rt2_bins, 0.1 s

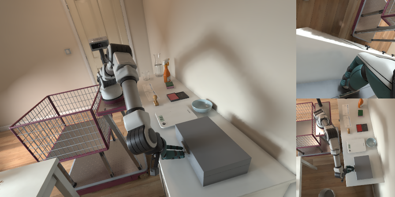R 568 -731 835, 88 -1 -47, -38 59 -71, 0, tips 8 46 121, 19 35 118, 3 59 127, -13 47 121. Camera 445 -1082 1304, 9 88 -46, 97 -18 -17

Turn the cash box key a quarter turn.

0 128 128 128 128 128 128 255 128 128 128 128 128 128 128 128 128 128 128 128
